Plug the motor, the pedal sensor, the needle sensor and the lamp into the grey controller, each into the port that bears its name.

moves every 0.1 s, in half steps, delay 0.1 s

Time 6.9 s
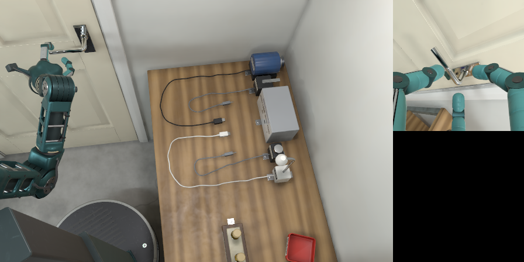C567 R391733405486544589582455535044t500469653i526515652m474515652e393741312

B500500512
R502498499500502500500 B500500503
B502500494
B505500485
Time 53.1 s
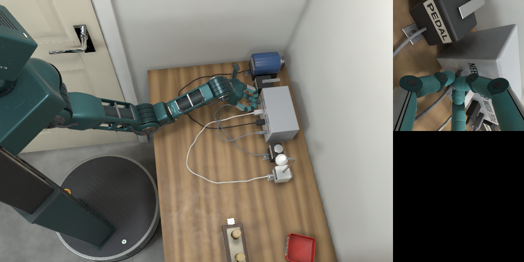C567 R559800405579561499541446426006t500485652i502501645m486508652e460771371

R482482497m499500500
R471470494
R460462492t500497500i504502501m497502500
R446454488506500498500t500490501i513508505m492505501
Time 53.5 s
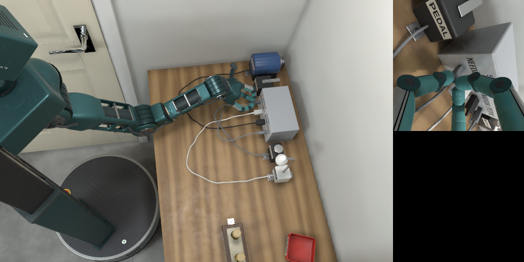C567 R555796404579561499541446426008t500484651i504502645m486508651e457773370

R434452483511498496500t500485501i520512506m487507501
R426450477513498496500t500482501i523513505m485509501
R425450475513500496500i517510503m488507500
R430454478513500496500t500493500
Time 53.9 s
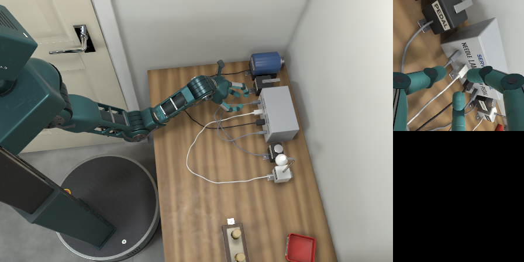C567 R541786400580559504540450423048t500466652i525515651m472516653e449780365

R437460480513500496500i505503501
R448466483511498496500
R457472484508500498500
R467478487506500498500
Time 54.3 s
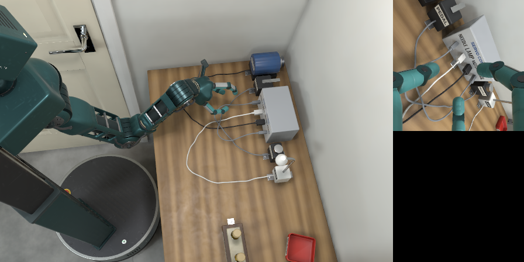C567 R529778396582556510540456419059t500462652i532519652m467519652e443783362

R472484492506500500500
hold
R496498499
R500500500
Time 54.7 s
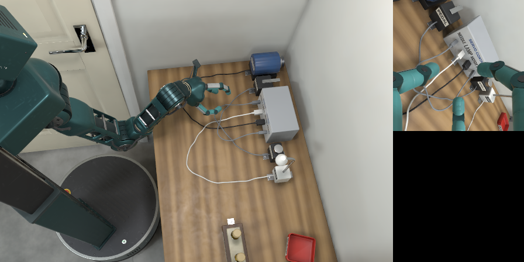C567 R524775395582556512540459418060t500462652i533519652m467519652e441784361

hold
hold
hold
hold
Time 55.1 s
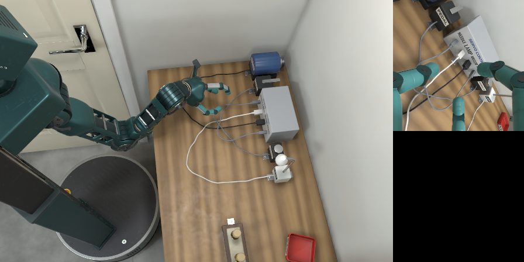C567 R524775395582556511540459418060t500462652i533519652m467519652e441784361

hold
hold
hold
hold
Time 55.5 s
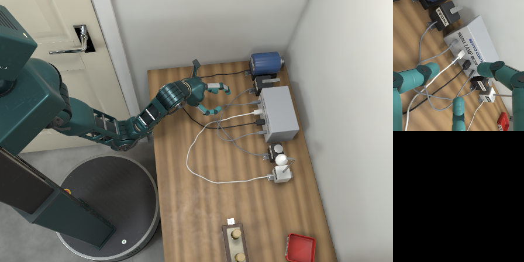C567 R524775395582556511540459418060t500462652i533519652m467519652e441784361

done
